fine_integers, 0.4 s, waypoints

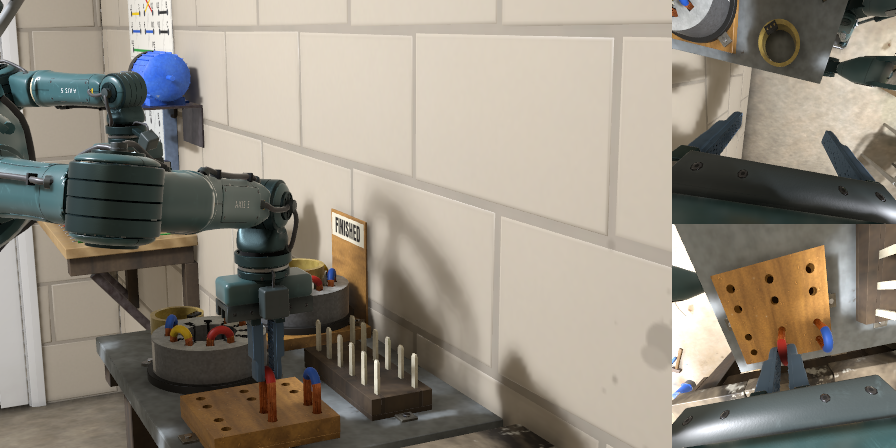R 386 -309 942, 0 0 -100, 100 1 0, 11. L 349 268 1047, 2 1 -100, -100 0 -2, 110. Base. Camera -1 -1438 1367, 39 90 -20, 92 -40 -2
38552,-30946,94196,22122,22297,-9,1109,34852,26845,104685,-22102,22081,-89,11000,0,0,0

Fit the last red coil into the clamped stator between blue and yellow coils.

38598,-29573,100074,20646,23654,25,16,34837,26878,104672,-22100,22081,-91,11000,0,-3,0
